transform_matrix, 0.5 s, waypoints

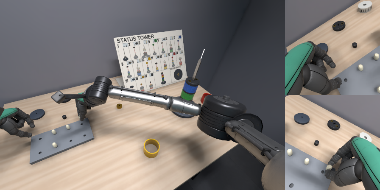R 555 96 824, -8 29 -95, 96 29 1, 1, tips 15 35 125, 16 57 126, 6 44 67, -10 41 59, -21 41 53. L 531 266 826, 1 -29 -96, -100 -2 0, 13, tips 15 -27 125, 15 -66 126, 6 -44 74, -10 -40 66, -21 -39 60. Base. Head -16 32. Camera 163 -25 1256, 70 -24 -67, -28 -96 5
right matrix: -0.278 0.957 -0.081 0.555 0.913 0.289 0.286 0.096 0.297 0.006 -0.955 0.824; gripper: 0.001; thumb: 0.015 0.035 0.125; index: 0.016 0.057 0.126; middle: 0.006 0.044 0.067; ring: -0.010 0.041 0.059; little: -0.021 0.041 0.053
left matrix: 0.022 -1.000 0.009 0.531 -0.957 -0.024 -0.288 0.266 0.288 -0.002 -0.958 0.826; gripper: 0.013; thumb: 0.015 -0.027 0.125; index: 0.015 -0.066 0.126; middle: 0.006 -0.044 0.074; ring: -0.010 -0.040 0.066; little: -0.021 -0.039 0.060
base: 0.000 0.000 0.000
head: -0.286 0.562

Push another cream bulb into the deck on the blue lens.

right matrix: -0.251 0.965 -0.074 0.580 0.921 0.262 0.290 -0.002 0.299 0.005 -0.954 0.883; gripper: 0.000; thumb: 0.015 0.042 0.123; index: 0.017 0.049 0.124; middle: 0.006 0.044 0.064; ring: -0.011 0.042 0.058
left matrix: 0.022 -1.000 0.009 0.531 -0.957 -0.024 -0.288 0.265 0.288 -0.002 -0.958 0.826; middle: 0.006 -0.044 0.075; ring: -0.010 -0.040 0.067; little: -0.021 -0.038 0.060
